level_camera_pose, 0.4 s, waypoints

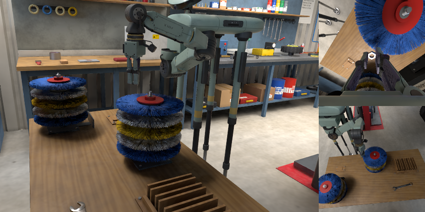R -90 207 986, 0 100 1, -37 1 -93, 19. Base. Camera 502, 1 31 95, 100 -4 0
R478552496500600501463501407019 B500500500

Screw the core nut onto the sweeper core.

R488547475500600500488500401015
